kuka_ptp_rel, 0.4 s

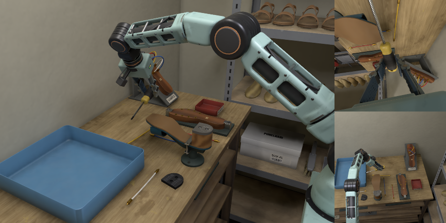R joints 3 49 -6 55 -32 72 85, 681 -218 211, 4 -57 -82, 99 14 -4, 33. Torso joints 359. Base. Camera 127 677 657, 42 -79 -45, -88 -47 0

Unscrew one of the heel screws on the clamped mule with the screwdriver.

PTP_REL {A1 -15.85, A2 -2.88, A3 -11.50, A4 13.97, A5 -14.43, A6 7.09, A7 18.06}
GRIP(27.8)
